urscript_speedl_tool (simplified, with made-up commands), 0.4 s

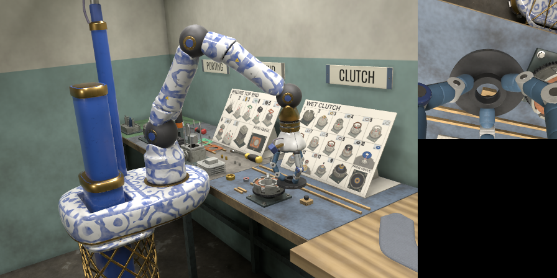R 218 458 1146, 0 100 -1, -27 1 96, 35, tips 0 -25 146, 22 13 146, -23 13 146. Base. Camera 580, -2 27 96, 100 8 0

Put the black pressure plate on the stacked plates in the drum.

speedl(in_tool([0.027, 0.178, -0.021, 0.00, 0.00, 0.00]), a=5)
rq_move(219)
set_thumb([0.000, 0.000, 0.000])
set_index([0.000, 0.000, 0.000])
set_middle([0.000, 0.000, 0.000])
set_base([0.000, 0.000, 0.000])
